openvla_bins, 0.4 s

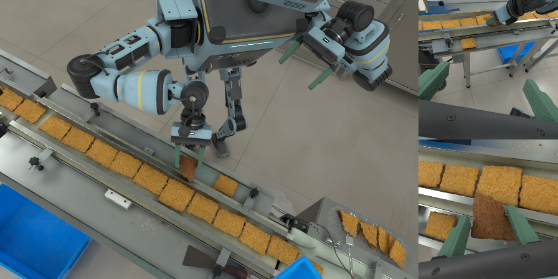R -62 72 811, -12 92 38, -99 -10 -7, 55. L 257 -196 791, -69 69 21, -60 -71 37, 110. Camera 829, 12 -51 -85

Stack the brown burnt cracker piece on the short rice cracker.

198 143 133 116 114 112 121 128 128 128 128 128 128 255
